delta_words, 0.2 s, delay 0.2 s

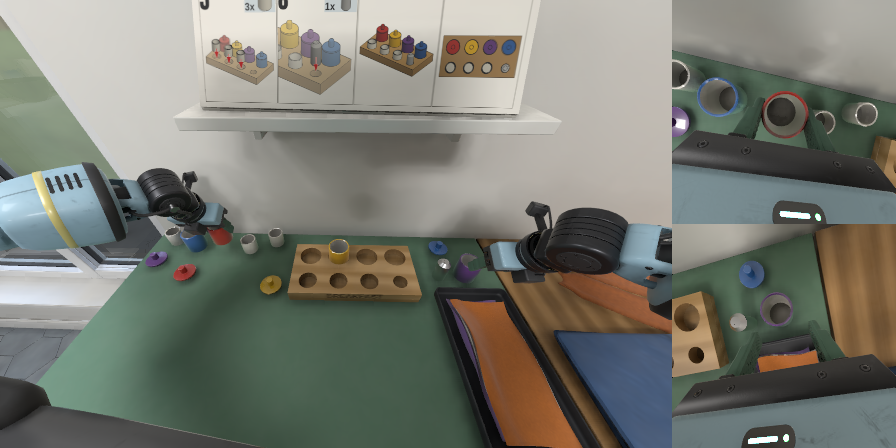R 349 410 312, 2 89 46, 100 0 -3, 66. L -328 428 458, 1 88 47, 100 1 -3, 53. Base. Head 8 42. Camera 510, 0 67 74, 100 0 0

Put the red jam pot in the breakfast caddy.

R right 0 L right 35 up 15 near 35 close 7 B500500500 E500500
